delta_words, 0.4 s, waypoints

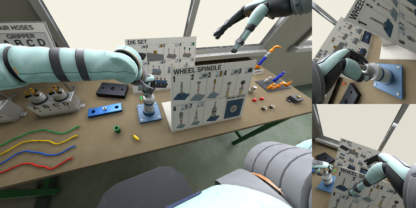R 195 107 312, -47 88 -3, -7 0 100, 81, tips 13 -10 103, 18 89 104, 3 90 105. L -16 330 322, 0 100 -1, -48 -1 -88, 29, tips 14 -18 105, 20 -60 105, 5 -60 105. Base. Head -19 44. Camera 492, 4 79 62, 100 -5 0

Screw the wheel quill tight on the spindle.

R tipaway 0t500500500i500500500 L up 1 away 1 ccw 49 close 5t499495500i500505500m500505500 B500500500
